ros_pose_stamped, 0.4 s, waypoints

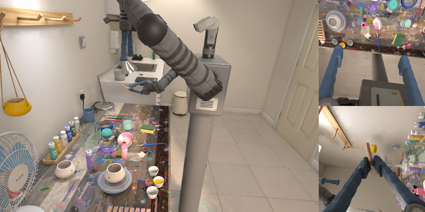R 474 -128 305, 70 70 15, 24 -2 -97, 6. L 425 143 556, 0 0 -100, 0 -100 0, 124. Camera 184 1088 714, 7 -92 -39, -99 -10 5
right_pose: {position: {x: 0.4735, y: -0.1279, z: 0.3054}, orientation: {x: -0.622, y: 0.191, z: -0.353, w: 0.673}}
right_gripper: {position: 0.0061}
left_pose: {position: {x: 0.4246, y: 0.1431, z: 0.5562}, orientation: {x: 1.000, y: 0.001, z: 0.000, w: 0.000}}
left_gripper: {position: 0.1240}

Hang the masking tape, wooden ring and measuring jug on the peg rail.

right_pose: {position: {x: 0.5833, y: -0.0777, z: 0.4254}, orientation: {x: -0.573, y: 0.112, z: -0.392, w: 0.711}}
right_gripper: {position: 0.0000}
left_pose: {position: {x: 0.4246, y: 0.1431, z: 0.5562}, orientation: {x: 1.000, y: 0.001, z: 0.000, w: 0.001}}
